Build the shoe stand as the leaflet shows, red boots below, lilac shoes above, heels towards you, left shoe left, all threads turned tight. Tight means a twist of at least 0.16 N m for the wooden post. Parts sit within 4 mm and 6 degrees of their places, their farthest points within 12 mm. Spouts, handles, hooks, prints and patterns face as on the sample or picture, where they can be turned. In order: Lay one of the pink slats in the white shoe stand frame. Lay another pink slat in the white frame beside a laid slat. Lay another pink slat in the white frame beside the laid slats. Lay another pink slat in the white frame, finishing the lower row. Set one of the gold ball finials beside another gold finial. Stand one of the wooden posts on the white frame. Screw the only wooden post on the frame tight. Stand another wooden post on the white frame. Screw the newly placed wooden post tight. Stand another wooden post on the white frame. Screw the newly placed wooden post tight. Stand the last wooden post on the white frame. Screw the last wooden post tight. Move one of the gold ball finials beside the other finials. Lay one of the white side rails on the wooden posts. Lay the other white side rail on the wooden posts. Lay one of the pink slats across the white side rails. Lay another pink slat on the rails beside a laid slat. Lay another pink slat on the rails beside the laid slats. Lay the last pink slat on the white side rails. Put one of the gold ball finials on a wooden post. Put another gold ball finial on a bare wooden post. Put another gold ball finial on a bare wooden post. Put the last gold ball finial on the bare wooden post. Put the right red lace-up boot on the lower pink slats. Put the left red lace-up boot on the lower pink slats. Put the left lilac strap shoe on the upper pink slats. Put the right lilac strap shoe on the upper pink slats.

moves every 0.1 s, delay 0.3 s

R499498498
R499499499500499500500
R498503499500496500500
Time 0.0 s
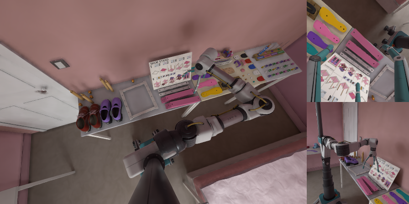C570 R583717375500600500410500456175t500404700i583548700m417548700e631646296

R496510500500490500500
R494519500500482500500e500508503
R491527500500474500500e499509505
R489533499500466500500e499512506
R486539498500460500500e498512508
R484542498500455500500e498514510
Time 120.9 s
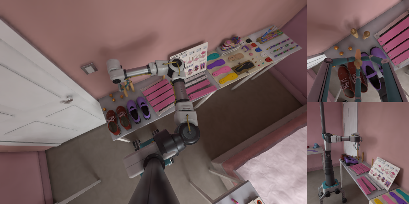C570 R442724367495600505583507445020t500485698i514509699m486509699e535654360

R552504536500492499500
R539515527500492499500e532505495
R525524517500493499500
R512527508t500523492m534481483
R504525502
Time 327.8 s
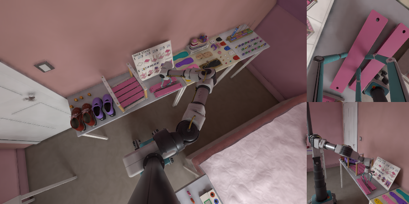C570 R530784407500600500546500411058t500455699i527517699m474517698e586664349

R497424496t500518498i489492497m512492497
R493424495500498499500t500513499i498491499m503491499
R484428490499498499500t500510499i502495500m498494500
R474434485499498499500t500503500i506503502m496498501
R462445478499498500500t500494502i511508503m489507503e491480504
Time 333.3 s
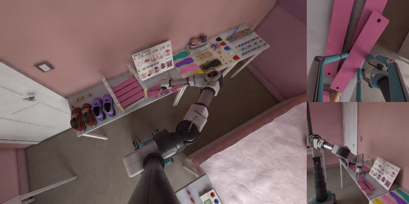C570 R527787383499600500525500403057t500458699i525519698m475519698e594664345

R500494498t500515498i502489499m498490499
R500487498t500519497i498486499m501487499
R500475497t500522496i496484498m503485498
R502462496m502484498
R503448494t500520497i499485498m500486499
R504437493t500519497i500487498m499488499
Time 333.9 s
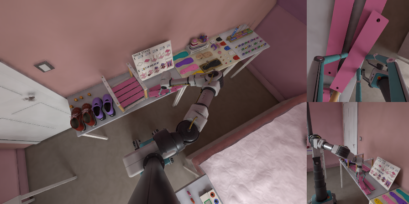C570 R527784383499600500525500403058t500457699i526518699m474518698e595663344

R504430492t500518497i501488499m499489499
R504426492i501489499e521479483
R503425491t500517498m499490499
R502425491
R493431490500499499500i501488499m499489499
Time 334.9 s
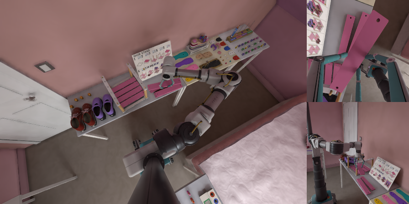C570 R523734378499600500527500404058t500456700i526518699m474517699e605649336

R427489484500492500500e445485532
R427491484500492501500e443487529
R427491484500492501500e440487526
R427491484500492501500
R427490484500492500500
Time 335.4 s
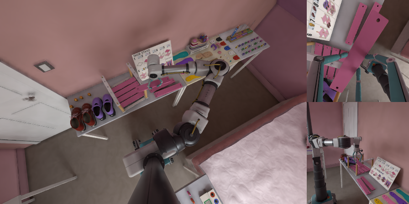C570 R496727372500600500537500407058t500456700i526518699m474517699e584641350

R428490484500492500500
R429491484500492500500e436495512
R431494485500492501500e438496508
R441500486500493501500e445499505
R456508490501493501500
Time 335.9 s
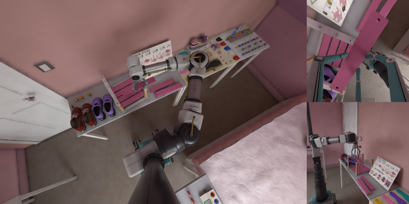C570 R470724366501600500547499412058t500456700i526518699m474517699e562638357

R473516493
R488520496501497501500
R496519498
R499514499
R500509499
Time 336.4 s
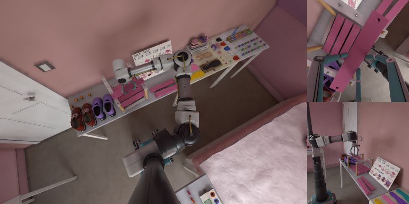C570 R451727363501600500555500416058t500456700i526518699m474517699e542638360

R500505498
hold
hold
hold
R500502499
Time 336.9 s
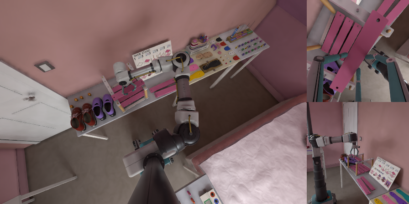C570 R450733362500600500555500417058t500456700i526518699m474517699e540642360

R500505500
R500508500
R500508500
R500508499
R500507498
R500505498
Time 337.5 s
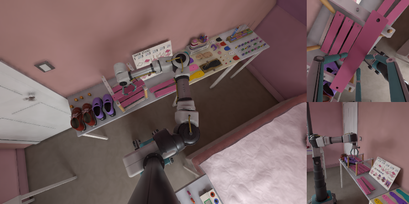C570 R450735363500600500555500417058t500456700i526518699m474517699e540643360

R500502498500500500500
hold
hold
Rt500510499i500494500m499495500
R499499499t500499500i499500500m500499500
Ri501500500m499500500
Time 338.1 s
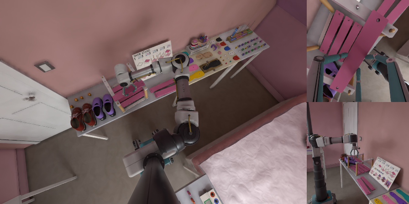C570 R450737363500600500555500417059t500455700i526518699m474518699e540645360

Rt500499500i502501500m498501500
Rt500499500i503501500m497501500
Rt500498500i504501500m497501500
Rt500493500i511504500m489505500
Rt500495500i511504501m489505501
Rt500498500m491503501
R500494499i505502500m495501500
R500485499t500502500e503492499
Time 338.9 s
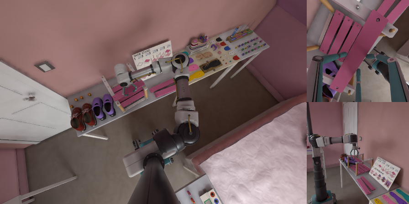C570 R450737363500600500555500417075t500449700i534521699m466522699e540645360

R501476499t500503500e504485498
R502469499500501500500t500503500
R510469501
R524473505500502500500t500501500
R540482511500503500500
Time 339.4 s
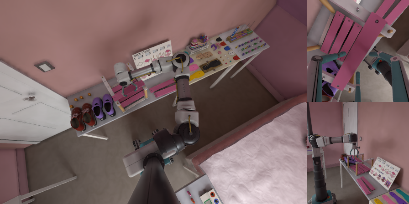C570 R451732363500600500555500417084t500450700i541524699m459524699e541640360

R554491515
R563500518499502500500e560504492
R566507519500502499500e561506489
R567511519500502499500e560508486
R566513518500502499500e560511483
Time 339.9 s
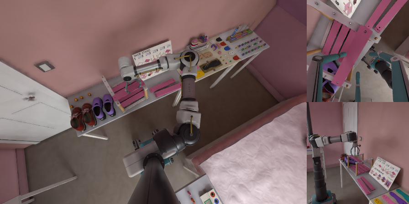C570 R464724367499600500553500415083t500452700i542524699m459524699e558638358

R566513518500503499500e557513481
R566514518e556513478
R566514519500503499500
R566514518
R566514518500502500500
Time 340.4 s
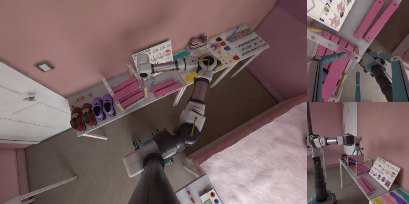C570 R491729375499600500550500413083t500452700i542524699m459524699e581642351

R566514518500502500500
R565517518500503500500e539512472
R563523518501503499500
R558532517501503499500
R552541514501503499500
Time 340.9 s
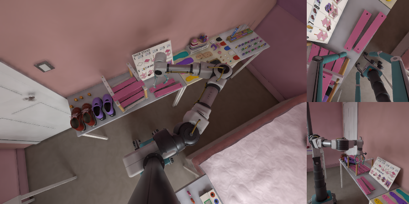C570 R518735384499600499547500412083t500452700i542524699m459524699e600648340

R543551511500503499500
R532558508500503500500
R521563505500503500500
R512567502501503500500e491515508
R506563500e487513511
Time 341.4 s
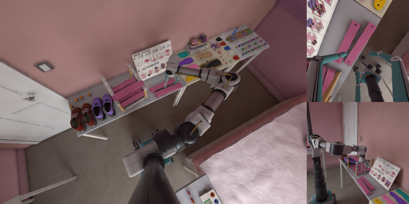C570 R540751391500600499543499410083t500452700i542524699m459524699e608654334

R501556499501502500500
R500544498
R499532498
R500519498
hold
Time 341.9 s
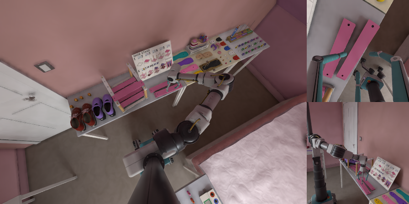C570 R544778392500600499540499408083t500452700i542524699m459524699e603661338

R500502499
hold
hold
hold
R499505498501500500500
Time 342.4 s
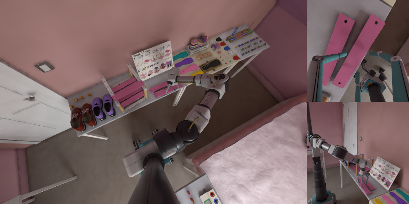C570 R544785392500600499540499408083t500452700i542524699m459524699e601663339

R499511498501500499500
R499515498
R499513498
R499508498
hold
R500500499
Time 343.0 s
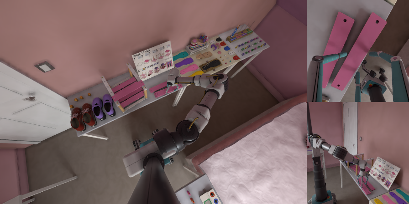C570 R544788392500600500540500408083t500452700i542524699m459524699e600664340

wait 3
Rt500503500i498498500m502498500
Rt500508500i493496500m507496500
Rt500502500i498498500m502499500
Rt500507499i491495499m509495499
Rt500512498i485491498m515491498
